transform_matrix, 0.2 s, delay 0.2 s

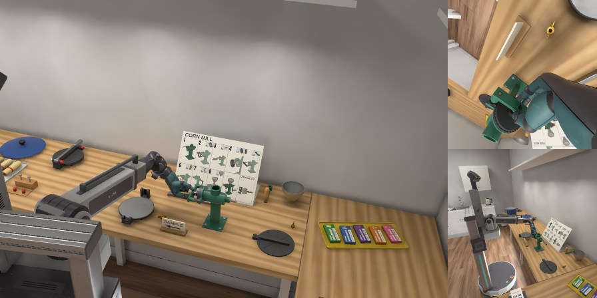R 508 -364 147, -18 -98 -2, 2 2 -100, 17, tips 15 29 122, 24 60 122, 6 61 123, -8 28 65, -17 31 57. Base. Camera -996 -624 1285, 86 7 -51, 12 -99 5
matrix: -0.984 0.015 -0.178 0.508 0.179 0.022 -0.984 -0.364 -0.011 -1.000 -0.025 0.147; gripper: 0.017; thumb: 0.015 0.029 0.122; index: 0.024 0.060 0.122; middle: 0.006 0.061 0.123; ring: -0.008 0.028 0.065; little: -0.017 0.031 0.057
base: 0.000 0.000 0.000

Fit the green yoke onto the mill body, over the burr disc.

matrix: -0.984 0.016 -0.178 0.506 0.179 0.021 -0.984 -0.374 -0.012 -1.000 -0.024 0.147; gripper: 0.002; thumb: 0.017 0.048 0.115; index: 0.022 0.053 0.120; middle: 0.006 0.052 0.119; ring: -0.008 0.028 0.063; little: -0.016 0.030 0.058
